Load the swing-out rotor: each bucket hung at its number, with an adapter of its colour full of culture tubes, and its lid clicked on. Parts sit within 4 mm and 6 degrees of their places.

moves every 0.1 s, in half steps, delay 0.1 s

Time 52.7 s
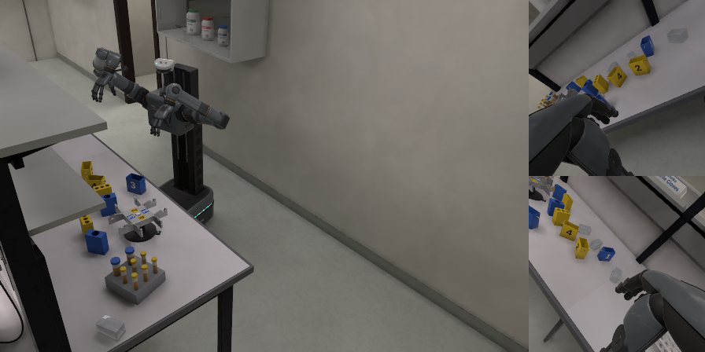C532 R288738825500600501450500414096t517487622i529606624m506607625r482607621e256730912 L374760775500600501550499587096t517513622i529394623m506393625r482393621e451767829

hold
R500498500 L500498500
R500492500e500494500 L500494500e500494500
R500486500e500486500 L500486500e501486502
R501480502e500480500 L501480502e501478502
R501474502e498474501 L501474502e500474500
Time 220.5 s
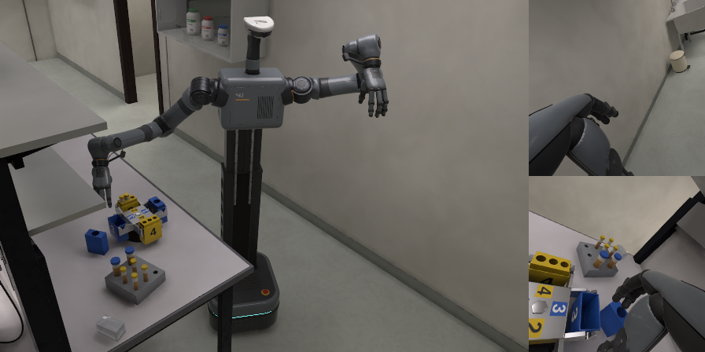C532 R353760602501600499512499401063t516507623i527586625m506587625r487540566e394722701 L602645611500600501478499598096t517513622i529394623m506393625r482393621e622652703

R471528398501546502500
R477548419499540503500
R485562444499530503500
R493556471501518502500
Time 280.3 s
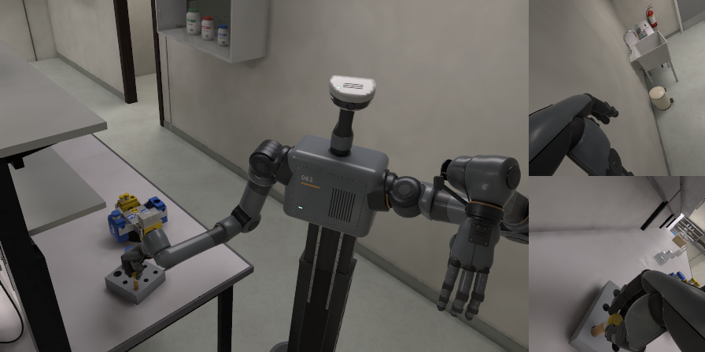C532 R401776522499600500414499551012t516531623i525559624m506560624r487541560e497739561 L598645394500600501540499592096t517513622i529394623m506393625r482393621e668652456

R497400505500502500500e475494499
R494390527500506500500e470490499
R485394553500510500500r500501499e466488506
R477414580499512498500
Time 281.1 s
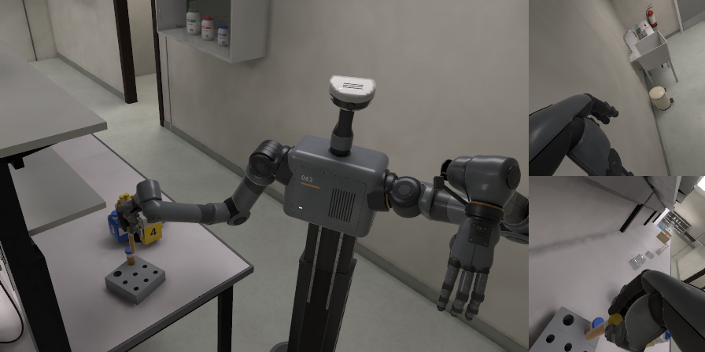C532 R394741549499600501421499562012t517531623i525559624m506560624r486542557e486734569 L598645394500600501540499592096t517513622i529394623m506393625r482393621e668652456

R466488619501518502500e487482540
R466494621501518502500e487480540
R465496624501518502500e486478536
R465500624500518500500
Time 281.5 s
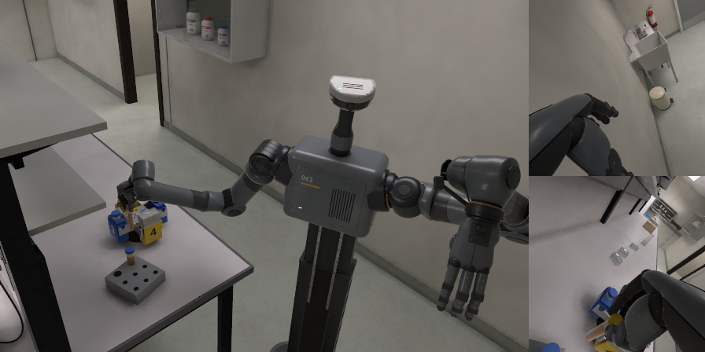C532 R386738576499600500431499572012t517531623i525559624m506560624r486542557e483730576 L598645394500600501540499592096t517513622i529394623m506393625r482393621e668652456

R465502624500518500500
R466500621503516501500
R466500621503516501500
R466500621501516502500
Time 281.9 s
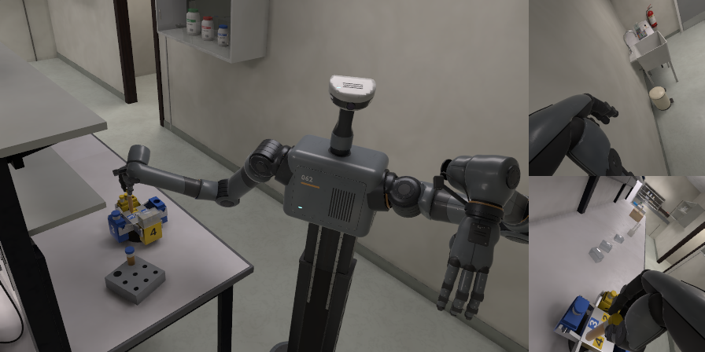C532 R377738606499600500442499581012t517531623i525559624m506560624r486542557e477723583 L597645394500600501540499592096t517513622i529394623m506393625r482393621e668652456

R466502619501514502500
R467502615503512501500e468450531
R471500603503510501500
R479500575
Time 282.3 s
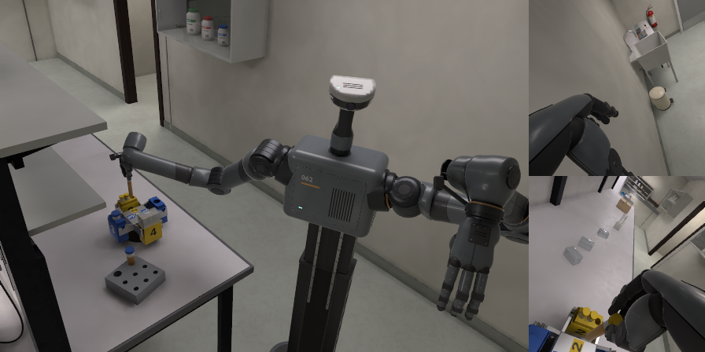C532 R371738629499600500449499586012t517531623i525559624m506560624r486542557e469712589 L598645394500600501540499592096t517513622i529394623m506393625r482393621e668652456

R487500546503502501500
R494500523503502501500
hold
hold
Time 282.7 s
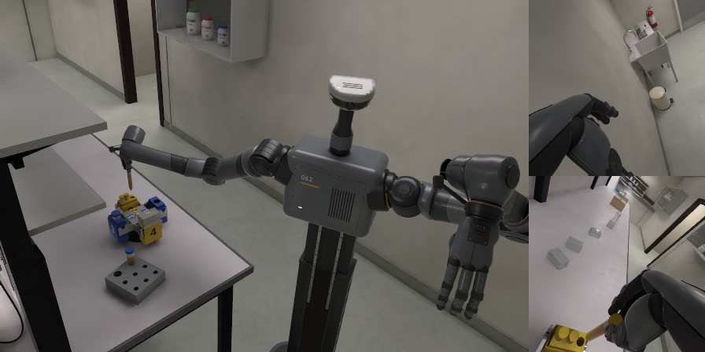C532 R368738638499600501451499587012t517531623i525559624m506560624r486542557e466709590 L598645394500600501540499592096t517513622i529394623m506393625r482393621e668652456

hold
R499504498503500501500
R501510497
R501520497
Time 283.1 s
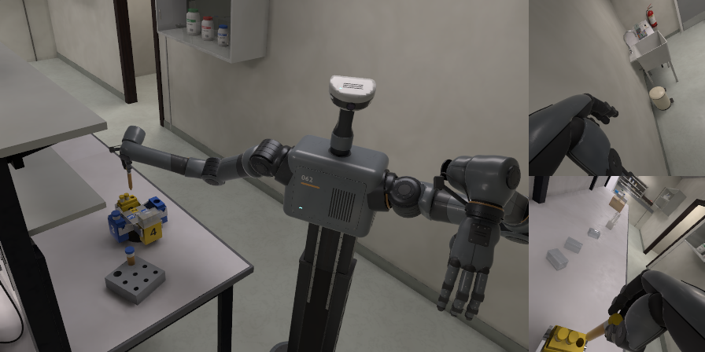C532 R368739638498600502451497587012t517531623i525559624m506560624r486542557e467710590 L598645394500600501540499592096t517513622i529394623m506393625r482393621e668652456

R501530497
R502538499
R500540500
R500532500
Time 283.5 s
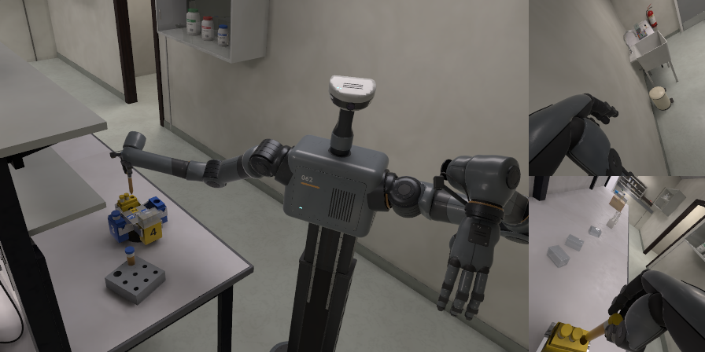C532 R369746637498600502451497587012t517531623i525559624m506560624r486542557e468711589 L598645394500600501540499592096t517513622i529394623m506393625r482393621e668652456

R500526500
R500536500
R500550500
R500556500
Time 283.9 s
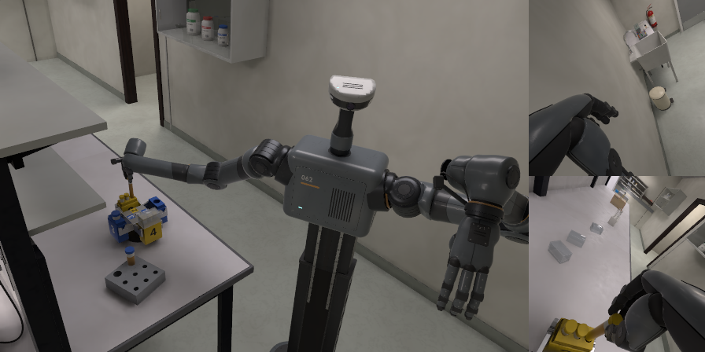C532 R368754638498600502451497587012t517531623i525559624m506560624r486542557e468713587 L598645394500600501540499592096t517513622i529394623m506393625r482393621e668652456

R500556500
R500556500t501514496m500494498
R499552498
R502536499
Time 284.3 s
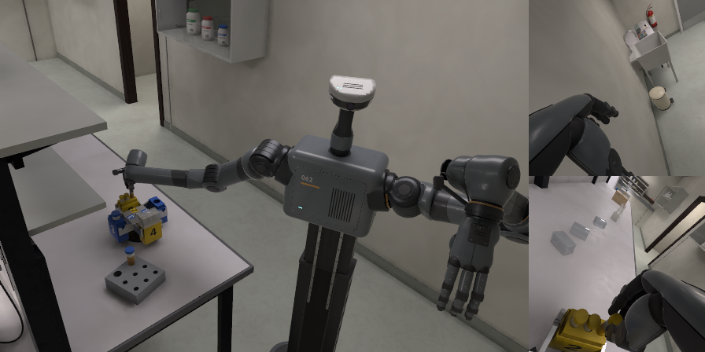C532 R368766638498600502451497587012t516531623i525559624m506561624r486542557e467714585 L597645394500600501540499592096t517513622i529394623m506393625r482393621e668652456

R502518499
R502508499
Rt501512496
hold
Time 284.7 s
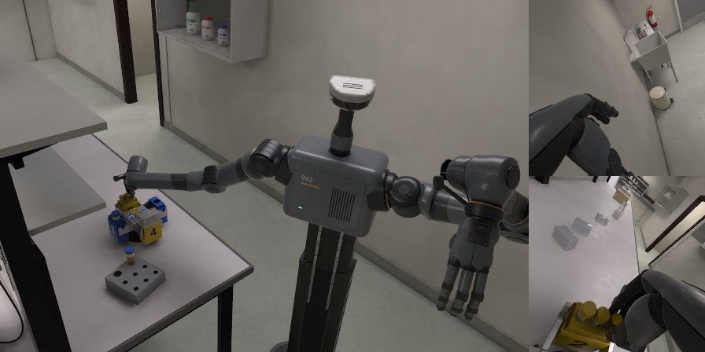C532 R369770637498600502451497587012t516531623i525560624m506561624r486542557e467714584 L598645394500600501540499592096t517513622i529394623m506393625r482393621e668652456

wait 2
Rt501514496m500493497
Rt501507498i500496499m500496499
R500502500t501500500i500500501m500500501
Rt500499500i500501500m500501500
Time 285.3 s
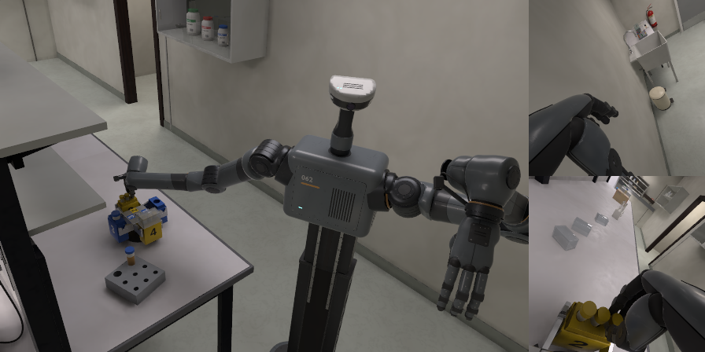C532 R369770637498600502451497587015t516530623i525560625m506561625r486542557e467714584 L598645394500600501540499592096t517513622i529394623m506393625r482393621e668652456

Rt500499500i500502500m500502500
R498492501t500498499i500502499m500502499
R498474501t500497500i500503500m500503500
R503462484t500491501i501511500m500510500r500499504
R511458455t500487501i501515500m500514500r500499505
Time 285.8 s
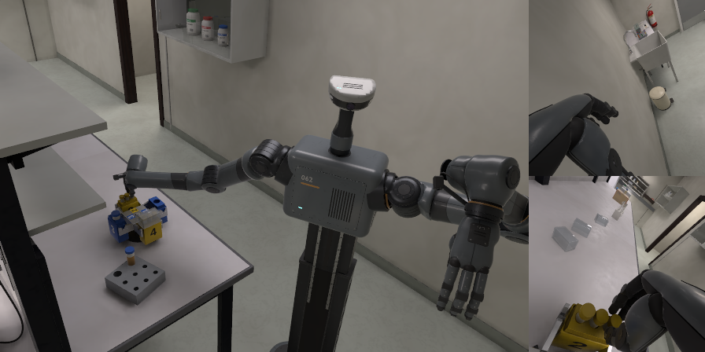C532 R368767637498600502451497587021t516527623i525563625m506565625r486542557e468715585 L597645394501600501540499592096t517513622i529394623m506393625r482393621e668652456

R521464425t500483501i502518500m500517500r500499505
R526476400i501513500m500513500r500499505
R527488385i501508500r500499505e536542474
R526494381
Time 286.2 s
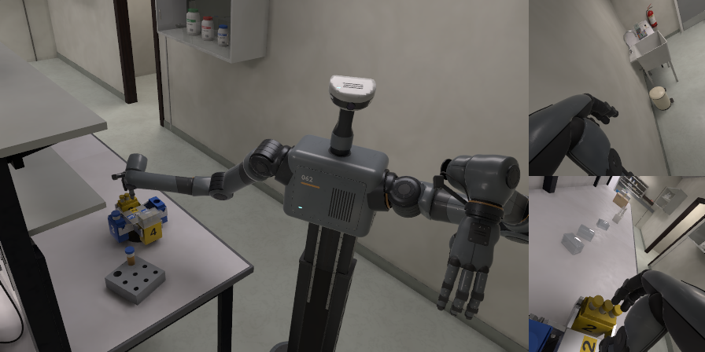C532 R373760619497600502451497587057t516510624i527583625m506583625r487541564e477724581 L598645394500600501540499592096t517513622i529394623m506393625r482393621e668652456

R525498383r500500502
R527502383
R526502381499498496500t501500500
R526504381
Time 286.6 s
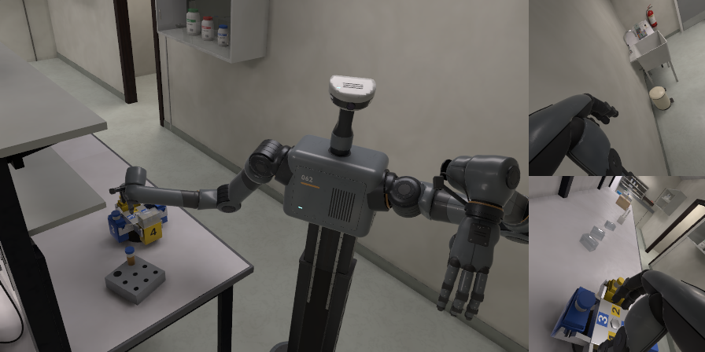C532 R379760593497600502451497587060t516508624i527585625m506585625r487540566e482731572 L597645394501600501540499592096t517513622i529394623m506393625r482393621e668652456

R526506381497500499500
R527510383e514518456
R525518392e511514461
R522526403
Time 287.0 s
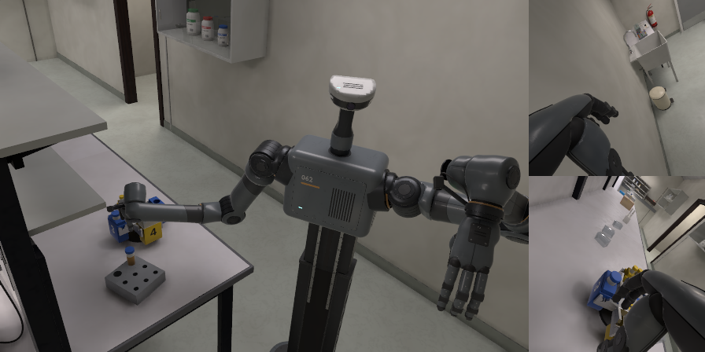C532 R385761568498600501450498587060t517508624i527585625m506585625r487540566e485735562 L598646394501600501540499592096t517513622i529394623m506393625r482393621e668652456

R517532428
R510534459
R503524482
R501512496
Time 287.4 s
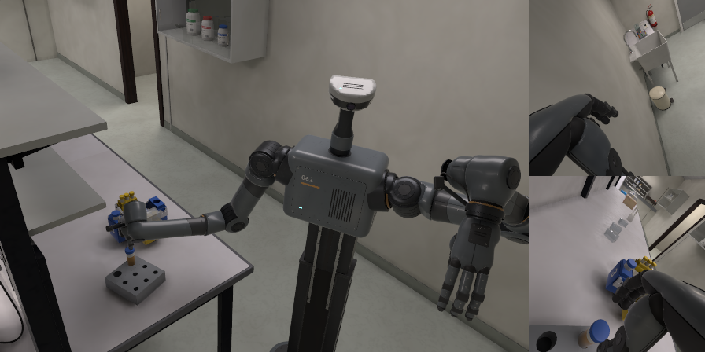C532 R388768554498600501451498587060t517508624i527585625m506585625r487540566e487737557 L598646394500600501540499592096t517513622i529394623m506393625r482393621e668652456

hold
R501500502
hold
R501506502499500498500t500504500i500495500m500494500
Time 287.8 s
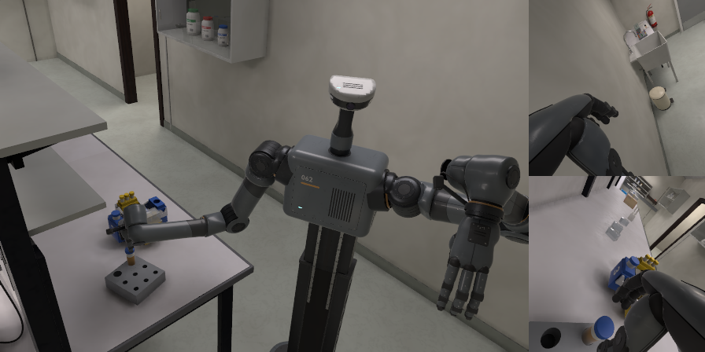C532 R388769554498600501450498587060t517508624i527585625m506585625r487540566e487737557 L598645394500600501540499592096t517513622i529394623m506393625r482393621e668652456

R501518502t500510500i499489500m500489500
R499528503t500510500i499488500m500488500
R501536502t500510500i499488500m500488500
R501532502t500510500i499494500m500495500
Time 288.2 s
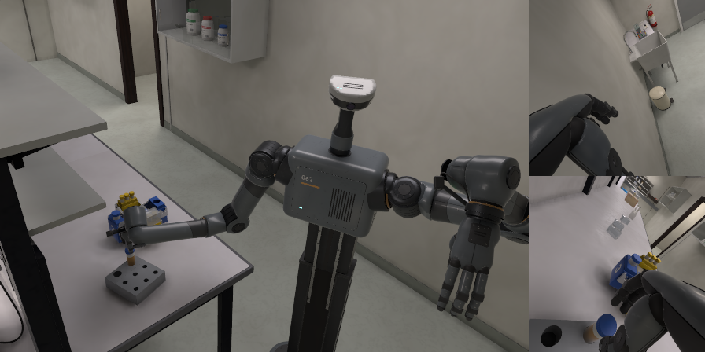C532 R388773554499600501450499587040t517517624i526574625m506573625r487540566e488737557 L598645394500600501540499592096t517513622i529394623m506393625r482393621e668652456

R500522500t500502500
R500512500t500506498i500495499m500495499r500500499
R500506500t501514496i499490498m500491497r500500497
Rt502522494i499488497m500488496
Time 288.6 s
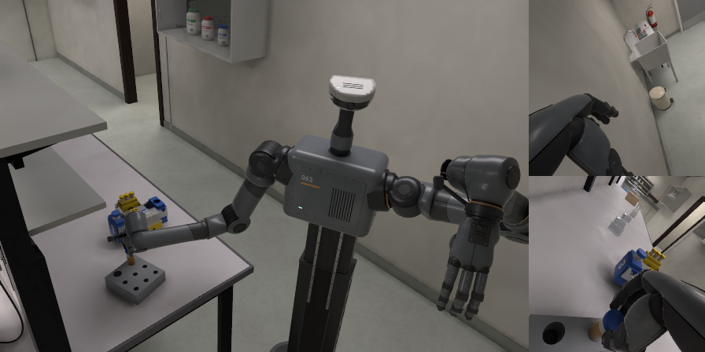C532 R388778554499600501450499587028t517523623i525568625m506568624r487540566e488737557 L598645394500600501540499592096t517513622i529394623m506393625r482393621e668652456

R500502500t502520494i499490497m500490496r500500497
Rt502520495m500490497r500500497
Rt502518496i499491498r500500497
Rt501517496m500491497r500500497
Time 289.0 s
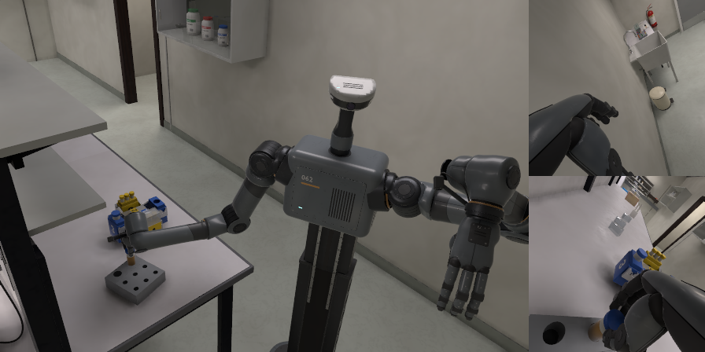C532 R388778555499600501450499587026t517524623i525566624m506567624r487540561e488737557 L598645394500600501540499592096t517513622i529394623m506393625r482393621e668652456

R500492500t501515496i499492498m500492497r500500497
R500476500t501513497i499493498m500493498
R498446501t501512497i500494498r500501498
R498416501t501511498i500495499m500494498
